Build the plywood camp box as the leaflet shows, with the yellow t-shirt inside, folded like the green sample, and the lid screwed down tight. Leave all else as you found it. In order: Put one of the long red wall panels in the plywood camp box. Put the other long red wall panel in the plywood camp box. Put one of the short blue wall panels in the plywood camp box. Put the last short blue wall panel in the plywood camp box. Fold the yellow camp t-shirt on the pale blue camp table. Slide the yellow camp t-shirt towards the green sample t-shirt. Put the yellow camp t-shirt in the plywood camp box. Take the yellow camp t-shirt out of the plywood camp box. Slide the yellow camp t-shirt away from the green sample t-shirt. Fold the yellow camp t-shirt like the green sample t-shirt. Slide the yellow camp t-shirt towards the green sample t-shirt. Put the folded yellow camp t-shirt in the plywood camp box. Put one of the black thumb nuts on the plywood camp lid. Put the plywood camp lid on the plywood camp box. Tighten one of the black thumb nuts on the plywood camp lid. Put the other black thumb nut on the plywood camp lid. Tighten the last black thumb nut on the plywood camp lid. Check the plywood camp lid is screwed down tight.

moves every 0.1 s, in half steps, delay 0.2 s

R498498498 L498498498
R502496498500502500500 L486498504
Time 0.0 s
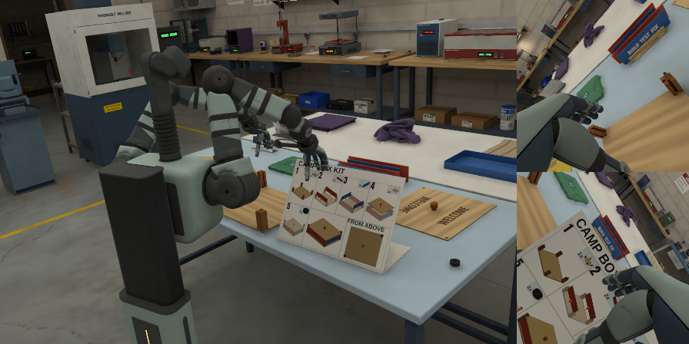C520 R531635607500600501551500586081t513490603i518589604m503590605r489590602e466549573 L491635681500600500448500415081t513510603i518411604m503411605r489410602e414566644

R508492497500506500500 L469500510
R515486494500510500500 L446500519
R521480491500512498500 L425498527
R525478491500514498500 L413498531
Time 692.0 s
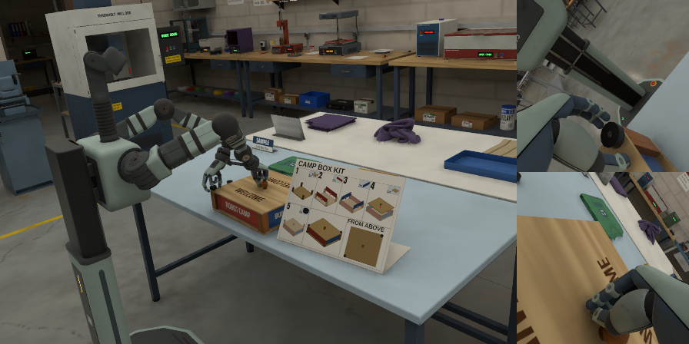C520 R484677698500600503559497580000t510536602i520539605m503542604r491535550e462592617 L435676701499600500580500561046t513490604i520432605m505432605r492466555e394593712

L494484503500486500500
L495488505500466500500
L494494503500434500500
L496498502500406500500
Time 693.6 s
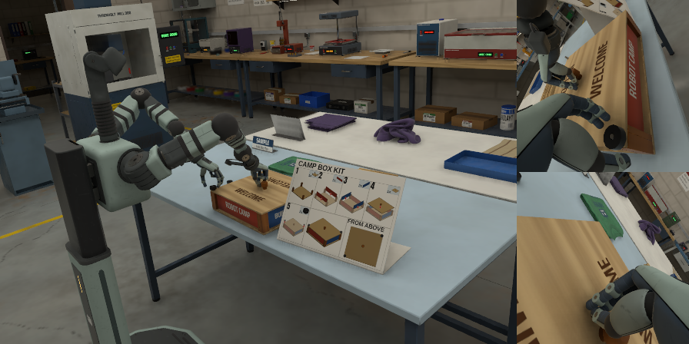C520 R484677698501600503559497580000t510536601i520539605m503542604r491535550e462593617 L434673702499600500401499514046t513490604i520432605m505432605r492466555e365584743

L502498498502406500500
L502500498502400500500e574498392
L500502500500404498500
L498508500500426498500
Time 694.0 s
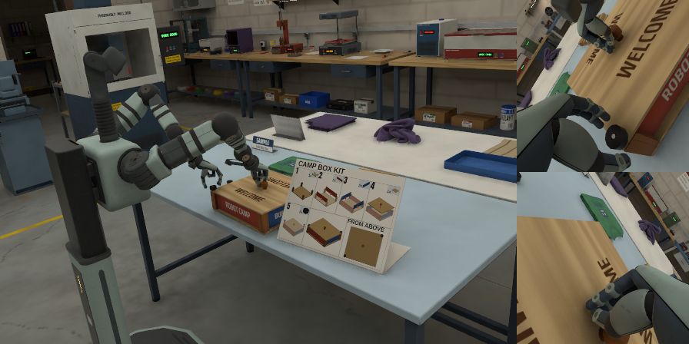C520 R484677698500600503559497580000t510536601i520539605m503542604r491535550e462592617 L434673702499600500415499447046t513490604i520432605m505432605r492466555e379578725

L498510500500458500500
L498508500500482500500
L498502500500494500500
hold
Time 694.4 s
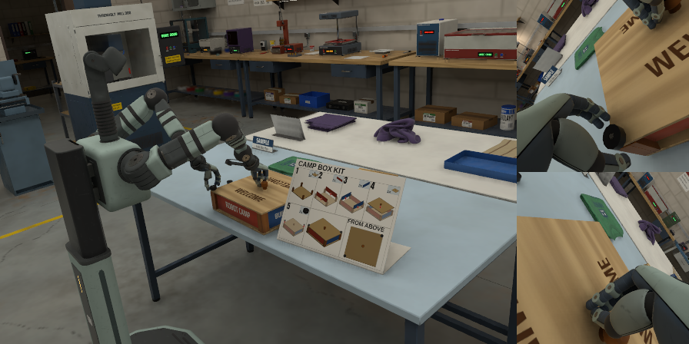C520 R484677698500600503559497580000t510536601i520539605m503542604r491535550e462592617 L434675702500600500447500415046t513490604i520432605m505432605r492466555e388581710

L498500500
L498502502
L498510504
L498512504
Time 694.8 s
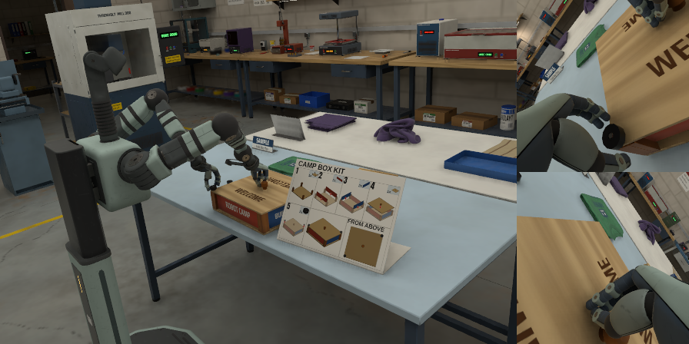C520 R484677698500600503559497580000t510536601i520539605m503542604r491535550e462592617 L434675702500600500448500414046t513490604i520432605m505432605r492466555e389581709

hold
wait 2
Lt500497500i500503500m500502500
Lt500494500i500505500m500505500
Li500505500
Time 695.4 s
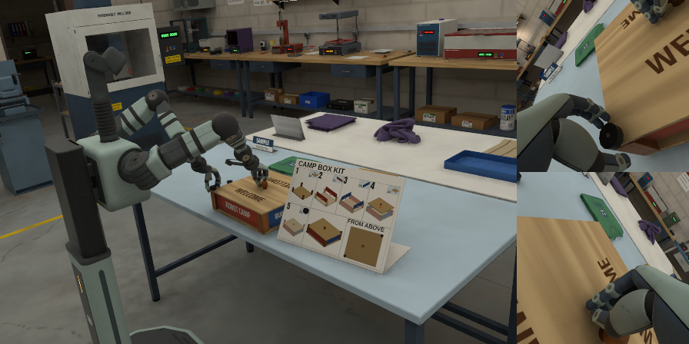C520 R484677698500600503559497580000t510536601i520539605m503542604r491535550e462592617 L434677702500600500448500414046t513490604i520432605m505432605r492466555e389582710

Lt500495500i500505500m500505500
Lt500496500i500505500m500505500
Lt500496500i500505500
Lt500496500i500505500m500505500
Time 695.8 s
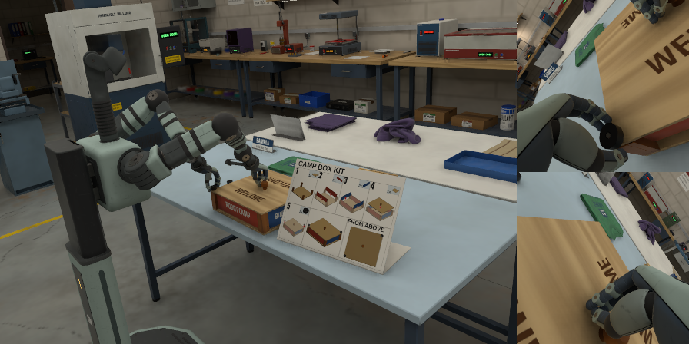C520 R484677698500600503559497580000t510536601i520539605m503542604r491535550e462592617 L434677702500600500448500414034t513484604i520438605m505438605r492466555e389582710

Lt500496500i500505500m500504500
Rt499500500 Lt500501500i500505500m500504500
Li500500499m500505500
Rm500503502 Li500499500
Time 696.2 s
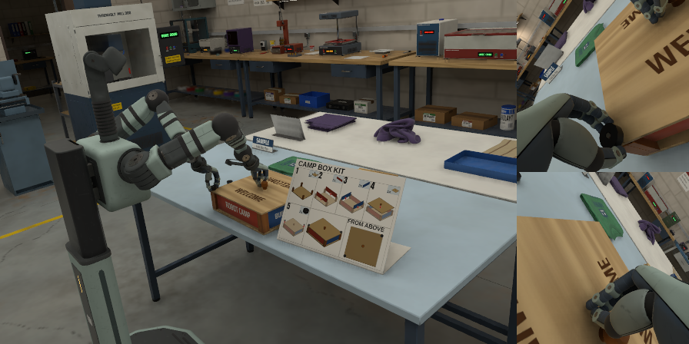C520 R484677698500600503559497580000t510536601i520539605m503542604r491535550e462592617 L434677702500600500448500414026t513481605i520443606m505443605r492466555e389582710

Lt500495499i499504499m500501499
Lt501482496i499510498m500506497r500500499
Lt501480495i499512497m500508496r500500497
L498500500t501480494m500509496
Lt502477493i498512496m500510496
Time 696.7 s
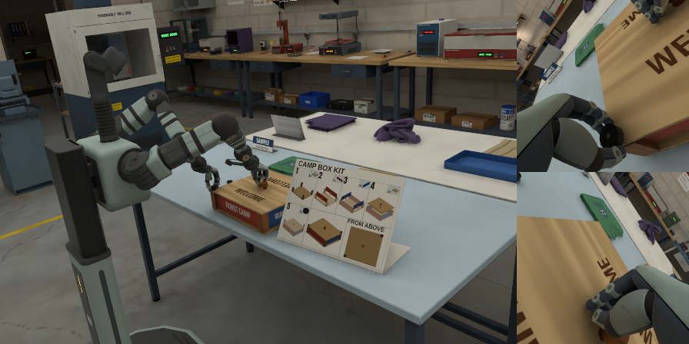C520 R484677698500600503559497580000t510535601i520539605m503542604r491535550e462592617 L434677702500600500448500414023t513480604i520444605m505445605r492466555e389582710

Lt502476492i497513496m500511496r500500498
Lr500500498
Li498513496r500500498
Lt502475491m499511495r500500498
hold
Lt502474491i498514496m499512495r500500498
Li497514495r500499498
hold
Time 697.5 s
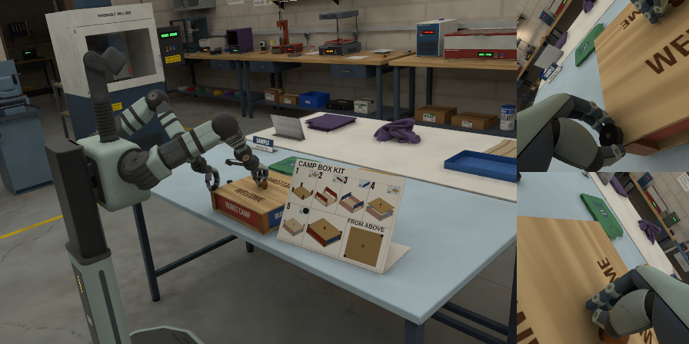C520 R484677698500600503559497580000t510535601i520539605m503542604r491535550e462592617 L434677702500600500448500414021t513479604i521445605m505446605r492466549e389583710

Lt502474490
L498500500500512500500i498514495r499499499
L498500500500538500500
L498500502500560500500t502473490i498515495m500513495
Rm499503502 L498500502500568500500t501470488i498517494m500513494
L500500500498570500500t498467486i498519493m500513494e455502580
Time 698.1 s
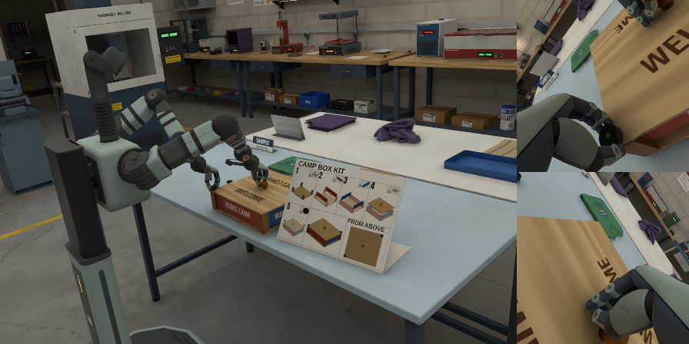C520 R484677698500600503559497580000t510535601i520539605m503542604r491535550e462592617 L434677702500600500438500422021t515479604i519445605m505446605r491464547e388581712

L500500498498572500500t495467485
L500500498500562500500t491467486m500510495
Rm500504502 L500500496500536500500t489468485
Li498521492m500507496
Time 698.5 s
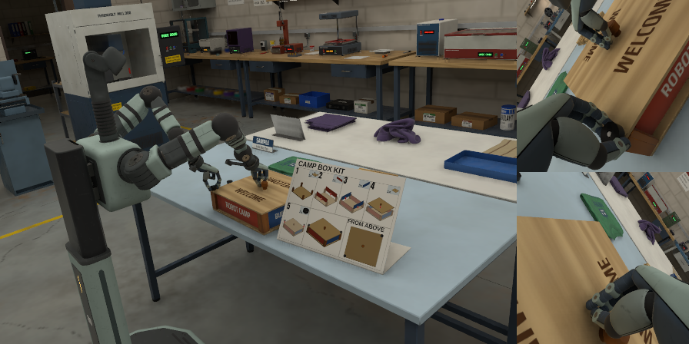C520 R484677698501600503559497580000t510535601i520539604m503541604r491535550e462592617 L434677703500600500408500462018t524478604i519444605m504450604r491464547e378581728

hold
Lt493469485
Lt488492500i501507500m501493499
L500500498t489487499i501510498
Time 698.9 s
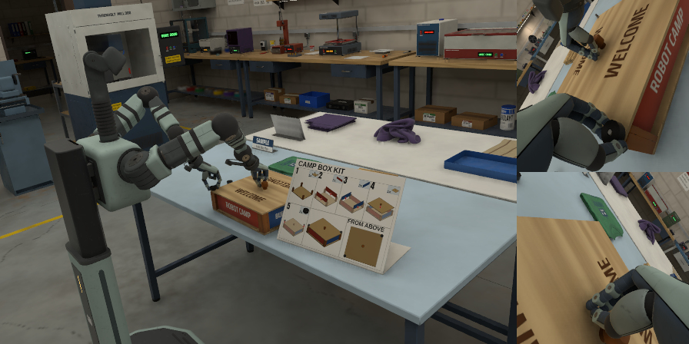C520 R484677698501600503559497580000t510535601i520539604m503542604r491535550e462592617 L434677703500600500403500476018t518477604i517444605m504451603r491464547e375582733

Lm502493499
Lt499488499i500509498m501493498
Lt505494500i500507499m500491499
L498502496500500500500t506495501m499490501
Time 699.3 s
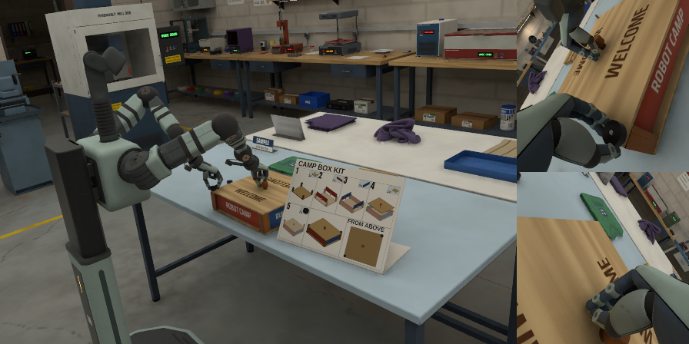C520 R484677698501600503559497580000t510535601i520539604m503542604r491535550e462592617 L435676703500600500403500476018t506474605i518444606m505445602r491464547e375582733

hold
hold
hold
L498502498
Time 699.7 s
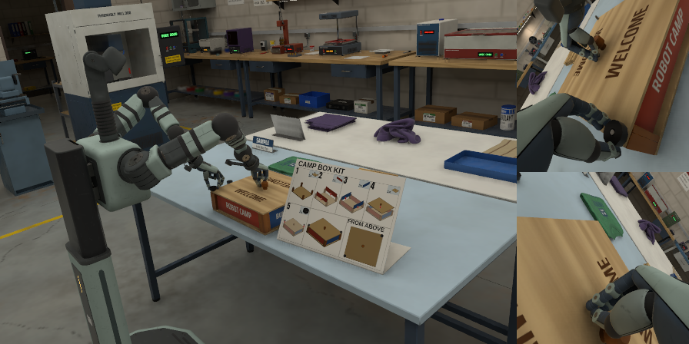C520 R484677698501600503559497580000t510535601i520538604m503542604r491535550e462592617 L435676703501600500403501476023t508475606i519445607m505434603r491464547e375582733

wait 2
Lt502496500i500504499
Lt500499500i500501500
Lt500501500i500499500
Lm500499500
Lt500501500i500499500m500498500
Lt500501500i500498500m500498500
Lt501505499i499495500m500495500
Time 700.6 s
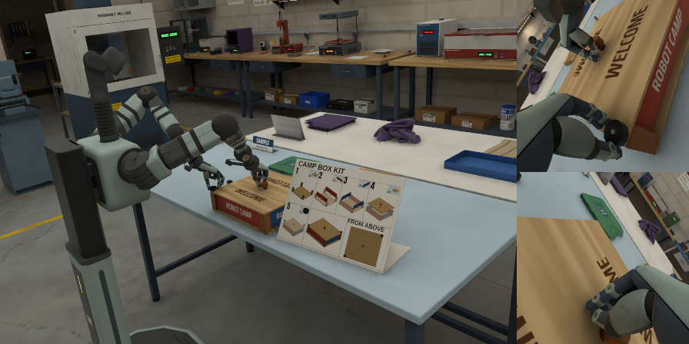C520 R484677698500600503559497580000t510535601i520538604m503542604r491535550e462592617 L434676702500600500403500476026t508477607i519444606m504432603r491464547e375582733

Lt503505498i500492499m500491501r500501503
Lt503508498i500489499m501488502r501502505
Lt503511498i501486498m501487502r501502506
Lt502511499i501485498m501488501r500501505
Li501491499m500493500r500500504
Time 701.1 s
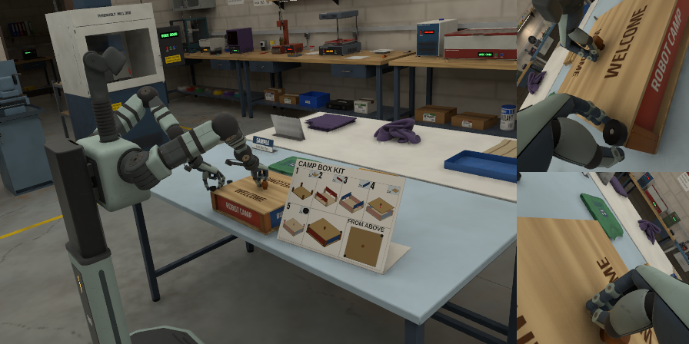C520 R484677698501600503559497580000t510535601i520539604m503542604r491535550e462592617 L434677702500600500403500476039t510482605i519438606m505423604r491465549e375582733

Lt501503500i501500501m500495500
Li500504501m500498500
Li500505501m500501500
hold
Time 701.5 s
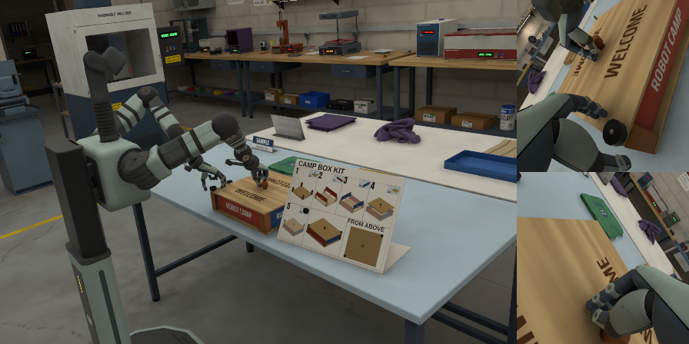C520 R484677698500600503559497580000t510535601i520539604m503542604r491535550e462592617 L434677702500600500403500476061t512492604i520425604m505412605r492466555e375582732

R496504497 L498494500
R498496496m500503502 L498480500
R498486498 L499466508500496500500m500501500
R498470498m500501501e499494492 L497462529500490500500m500502500
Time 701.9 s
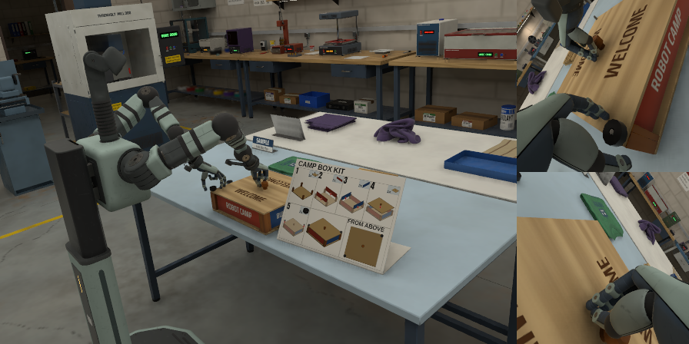C520 R484677698500600503559497580000t510535601i520539605m503543604r491535550e462592617 L434676702500600500403500476058t512492605i520430605m505413605r492466555e375581732

R498462496t501507498i499497499m500496498r500500501e497488488 L496470551500482502500m500503500
R499464490500502500500t503516494i498493497m500491495r500500499 L496484567500476502500m500503500
R500470480500506500500t504520491i497490496m500490494r500501498 L497494573500474500500m500503500
R501482472500510500500t502513495i498495498m501493496 L499498575500474500500m500503500
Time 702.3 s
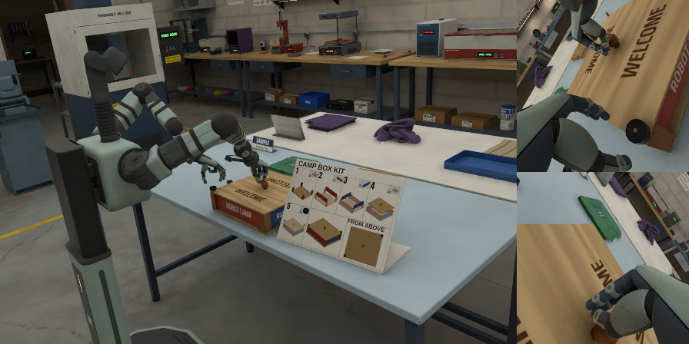C520 R484672697500600503559498580000t509536601i520539604m503544606r491535551e462590615 L434669708499600500405499469057t512492605i520430605m505415605r492466555e370577734

R505494461498514500500t501502500i501500500m503497499r500501498 L501502574502472500500m500503500e490516521
R503498459498514500500t500495502i504503501m503500500r500501498 L503510572502474500500m500503500e496522521
R503500461500514500500t499495501r500500499 L507518572500478500500m500503500
R503502461500514500500r500499501 L511522571500478500500m500503500
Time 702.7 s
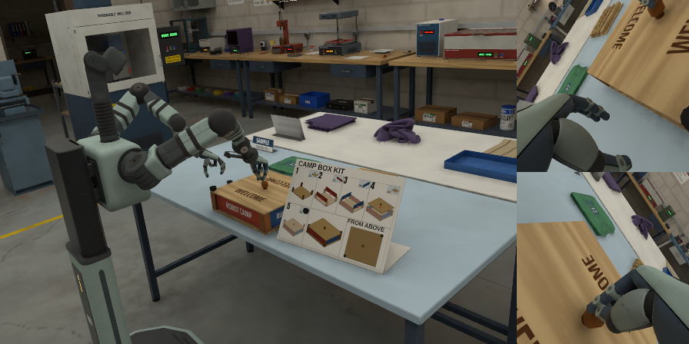C520 R484668692500600502565498576000t510542600i519536603m502543605r491536549e461587610 L435669725499600500413499451055t512492605i520430605m505418605r492466555e366578738

R503502461498514500500r500499502 L511526571500478500500m500503500
R503502461498512500500r500499502 L512526569502478500500m500503500
R503502461498512500500r500500502 L512524567502478500500m500503500
R503500459500514500500 L512524569502478500500m500503500
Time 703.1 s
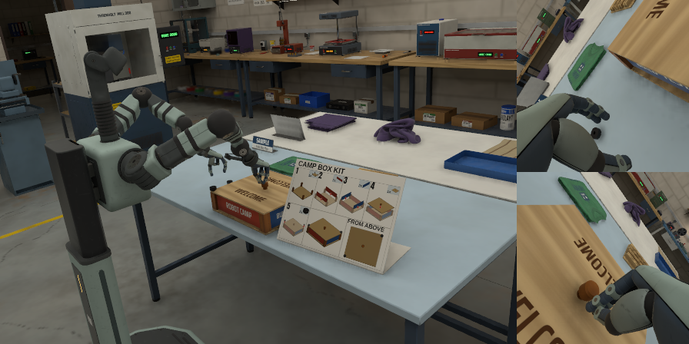C520 R486669683500600502572499569000t510539600i519536603m504544606r491535549e461587605 L437674740499600499423499437053t512492605i520430605m505422605r492466555e366583741

R503500459500514498500r500500501 L512524569500478500500m500503500
R503502459498512500500 L510526569500478500500m500503500
R503502461498512500500i502504502 L510526569502478498500m500503500
R503502461498514500500t499497501 L510526569502478498500m500503500
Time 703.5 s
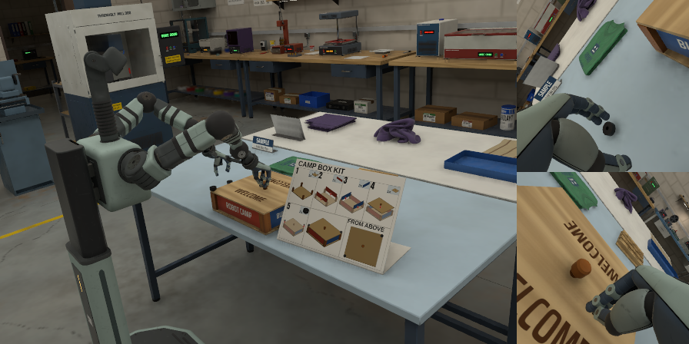C520 R487669674500600501579499561000t510539600i519536603m504544606r491535550e461586599 L440679756498600500434499425052t512492605i520430605m505425605r492466555e370590742

R502500466498512500500i502503501 L512522563500480500500
R503500471500510500500e502508484 L508516549500484500500
R500500480500506500500e503510488 L504510534502490500500
L502504514
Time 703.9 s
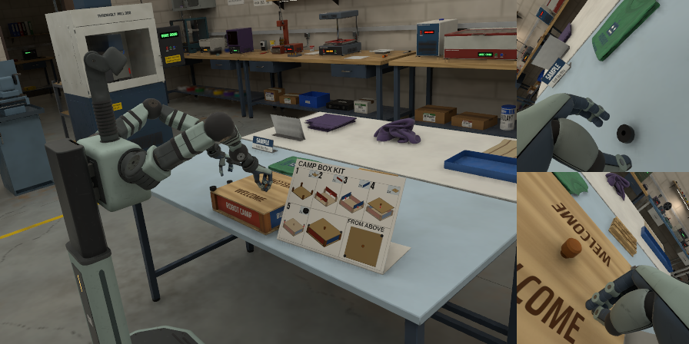C520 R488670666500600500584500554000t510539601i521539604m504544605r491535551e460586595 L443685770499600499447499415050t512492605i520430605m505429605r492466555e374597743

Rt498498500
Ri499500500 L496498500
hold
hold
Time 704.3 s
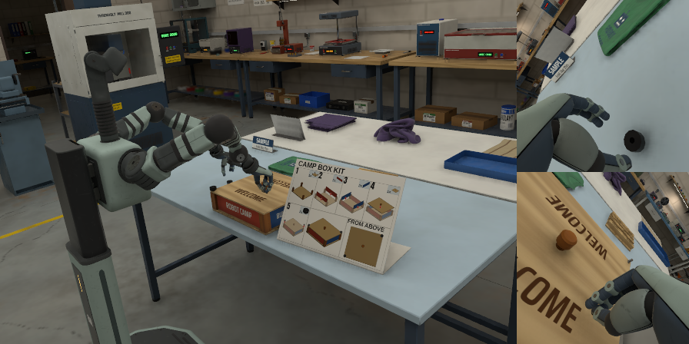C520 R488670664499600500586501551000t510538601i521539605m504544605r491535551e460587592 L444686775499600500451499413050t513492605i520430605m505429605r492466555e376600742

R498500498i500499500 L500508498
Rt498499501i500499500 L500516500500500498500
L500528500
L500536502500500498500
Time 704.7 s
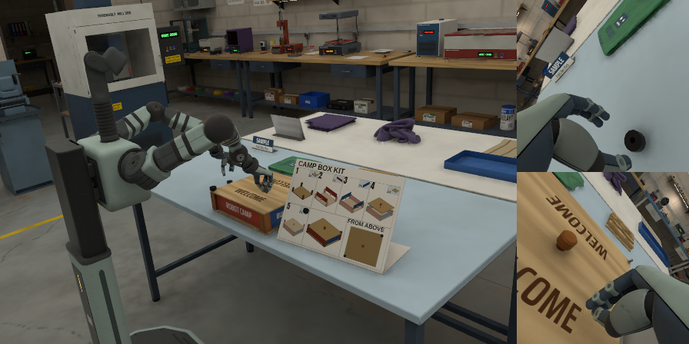C520 R488670664499600500586501552000t510538600i521539605m504544605r491535551e460587592 L444687775499600500451500413050t513492605i520430605m505429605r492466555e376600742

L500540500
L500536500
L498528498
L498520498
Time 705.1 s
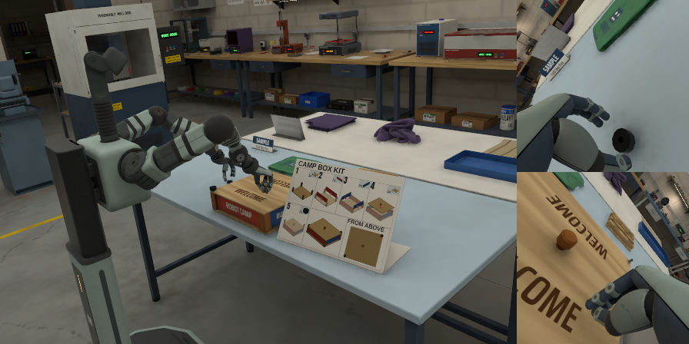C520 R488670664499600500586501552000t510538601i521539605m504544605r491535551e460587592 L445695775500600500451500413050t513492605i520430605m505429605r492466555e378605742

L498510498
hold
hold
hold
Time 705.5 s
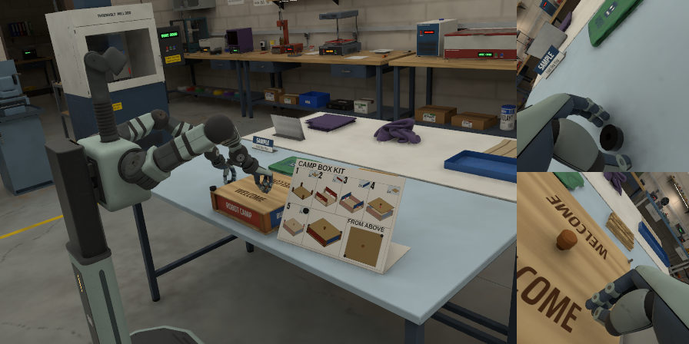C520 R488670664499600500586501552000t510538601i521539605m504544605r491535551e460587592 L445700775500600500451500413050t513492605i520430605m505429605r492466555e379609742

L496500500t500497500i500503500m500503500
Lt500495500i500505500m500505500
L496502500i500505500
L496500500t500496500i500505500m500505500
Lt500496500i500505500m500505500
Lt500496500i500505500m500505500
